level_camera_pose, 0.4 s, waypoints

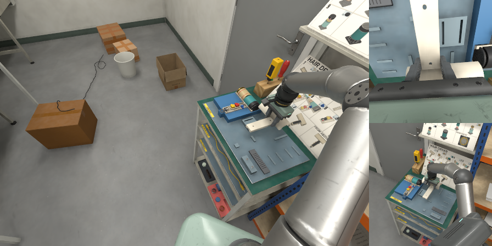R 408 633 518, 0 100 0, -35 0 94, 39. Camera 1545, 0 78 62, 100 0 0
R602658380500600500465500594039

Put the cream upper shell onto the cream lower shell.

R591654399500600500465500594029
